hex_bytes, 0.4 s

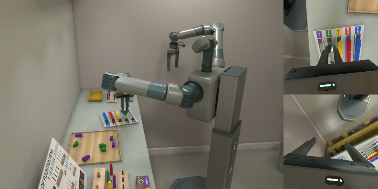R 259 583 2022, 0 100 0, -56 0 -83, 128. L -121 812 1665, 0 100 0, -94 0 -33, 19. Base. Camera 886, 0 38 93, 100 0 0

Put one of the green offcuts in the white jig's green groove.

8008008008008008000007F97FB84C800800800FFF800800800
